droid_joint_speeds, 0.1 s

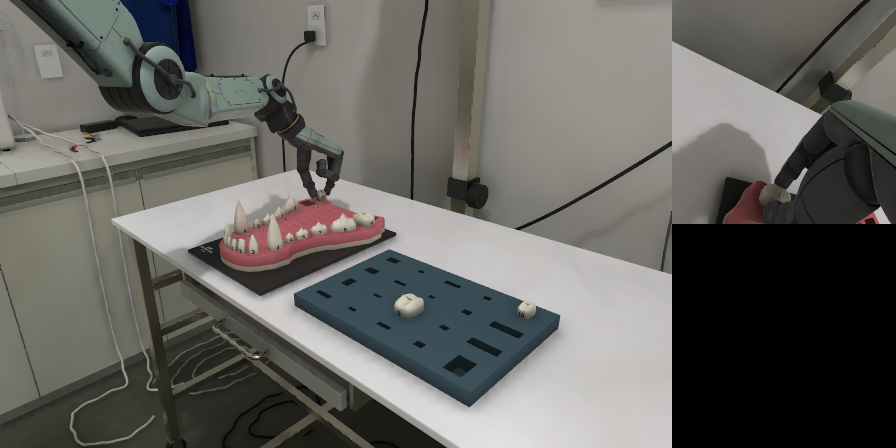R joints -34 37 47 -28 -58 52, 711 340 829, 0 0 -100, 99 -14 0, 6, tips 20 38 149, 21 73 150, 8 54 76, -14 52 67. Torso joints 717. Camera 138 -660 1209, 48 79 -38, 85 -53 -3

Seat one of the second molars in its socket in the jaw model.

[0.00, 0.01, -0.04, -0.01, 0.03, 0.02, 1.00, -0.010, -0.050, 0.010, -0.010, 0.040, 0.010, 0.000, 0.000, 0.000, 0.000, 0.000, 0.000, 0.000]
